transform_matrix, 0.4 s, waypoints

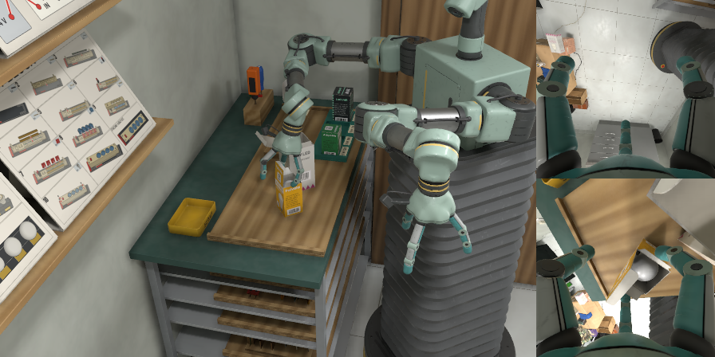R 501 -232 151, 30 1 -95, -95 -3 -30, 93, tips 0 -56 147, 46 27 147, -47 27 147. L 424 439 357, 0 0 -100, 0 -100 0, 142, tips 0 82 147, 71 -41 147, -71 -41 147. Base. Camera 1047 1276 1241, -26 -78 -57, -93 36 -6
right matrix: 0.031 -0.954 0.298 0.501 -1.000 -0.029 0.011 -0.232 -0.002 -0.298 -0.955 0.151; gripper: 0.093; thumb: 0.000 -0.056 0.147; index: 0.046 0.027 0.147; middle: -0.047 0.027 0.147
left matrix: 1.000 0.000 -0.002 0.424 0.000 -1.000 -0.001 0.439 -0.002 0.001 -1.000 0.357; gripper: 0.142; thumb: 0.000 0.082 0.147; index: 0.071 -0.041 0.147; middle: -0.071 -0.041 0.147
base: 0.000 0.000 0.000

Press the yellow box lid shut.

right matrix: 0.031 -0.922 0.387 0.494 -1.000 -0.029 0.012 -0.232 0.000 -0.387 -0.922 0.150; gripper: 0.066; thumb: 0.000 -0.043 0.147; index: 0.033 0.019 0.147; middle: -0.034 0.019 0.147
left matrix: 1.000 -0.001 -0.001 0.424 -0.001 -1.000 -0.001 0.439 -0.001 0.001 -1.000 0.356
